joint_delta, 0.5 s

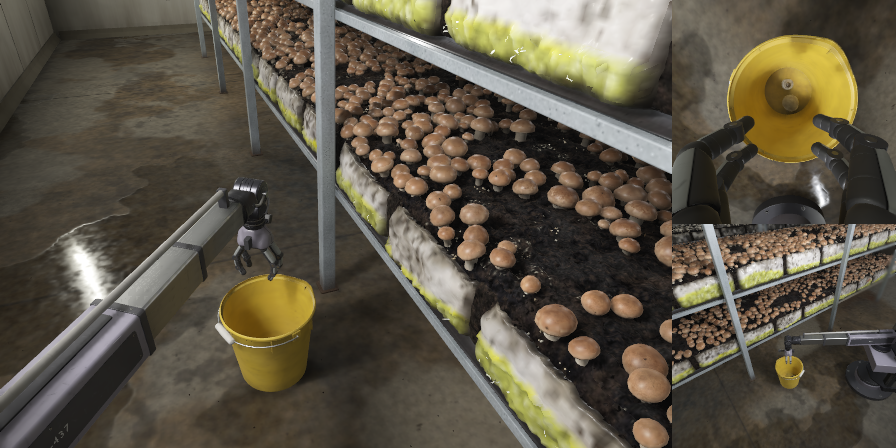R joints -9 170 171 0 -90 91, 863 122 383, 0 0 -100, 13 -99 0, 65, tips 18 -40 146, 18 40 147, -18 41 147, -18 -40 147. Torso joints 299. Camera 17 -509 1193, 76 36 -54, 42 -91 0

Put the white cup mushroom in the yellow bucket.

done
